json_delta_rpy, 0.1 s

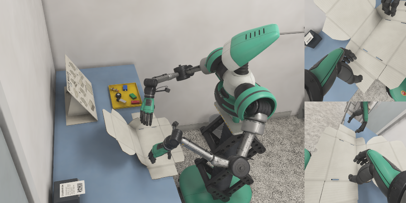R 482 -97 947, 0 1 -100, 35 94 1, 48, tips 15 17 124, 21 79 125, 4 81 125, -13 81 122, -27 83 109. L 480 179 930, -25 -7 -97, -89 41 20, 60, tips 15 -9 124, 21 -84 125, 4 -84 125, -13 -85 122, -28 -87 109. Base. Camera 815 1211 2150, -20 -76 -62, -97 23 3

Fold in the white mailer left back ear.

{"right": {"position": {"x": 2.6, "y": 5.3, "z": -19.8}, "rotation": {"roll": -0.2, "pitch": -0.2, "yaw": 2.9}, "grip": 0.54}, "left": {"position": {"x": 1.7, "y": 5.4, "z": -2.0}, "rotation": {"roll": 0.1, "pitch": 0.8, "yaw": 2.0}}}
